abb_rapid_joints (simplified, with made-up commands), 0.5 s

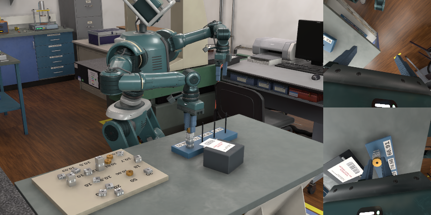R joints 84 73 -86 114 -92 89 161, 397 -335 111, 0 0 -100, -87 49 0, 24. L joints 108 48 -94 119 -75 92 -109, 381 169 209, 0 0 -100, 0 100 0, 110. Torso joints 410. Base. Camera 879 -1665 678, -39 86 -32, 91 41 -1
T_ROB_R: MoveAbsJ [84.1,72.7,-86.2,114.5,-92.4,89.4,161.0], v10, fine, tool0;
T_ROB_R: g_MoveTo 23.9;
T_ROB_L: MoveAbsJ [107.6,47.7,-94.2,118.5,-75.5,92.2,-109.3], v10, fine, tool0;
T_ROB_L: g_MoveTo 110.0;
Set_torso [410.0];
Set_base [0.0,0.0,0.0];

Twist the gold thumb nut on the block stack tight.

T_ROB_R: MoveAbsJ [85.3,72.8,-87.5,114.4,-92.0,89.0,144.4], v20, fine, tool0;
T_ROB_R: g_MoveTo 39.2;
T_ROB_L: MoveAbsJ [107.6,47.7,-94.2,118.5,-75.4,92.2,-109.3], v10, fine, tool0;
Set_base [-0.1,-0.1,0.0];
